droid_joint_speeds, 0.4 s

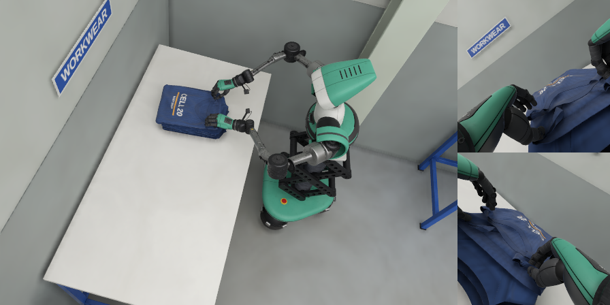R joints 88 53 -84 102 41 -41 55, 648 -135 901, 32 16 -93, 90 25 36, 0, tips 15 42 123, 19 57 126, 4 57 125, -12 52 122, -27 53 109. L joints 104 38 -111 107 0 -58 109, 650 57 917, 63 -14 -77, -77 4 -64, 45, tips 15 -17 125, 21 -77 126, 4 -77 126, -12 -78 121, -28 -80 110. Torso joints 193. Base. Camera 617 1297 2623, -4 -53 -85, -99 -12 12

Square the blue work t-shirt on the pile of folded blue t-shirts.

[-0.06, -0.01, 0.04, 0.09, -0.25, -0.04, 0.15, 1.00, 0.000, 0.000, 0.000, 0.000, 0.000, 0.000, 0.000, 0.000, 0.000, 0.000, 0.000, 0.000, 0.000, 0.000, 0.000, 0.00, 0.00, 0.00, 0.00, 0.00, 0.00, 0.00, 0.53, 0.001, -0.001, -0.003, 0.000, 0.000, 0.000, 0.000, 0.000, 0.000, 0.000, 0.000, 0.000, 0.000, 0.000, 0.000, 0.000, 0.000, 0.000, 0.000]
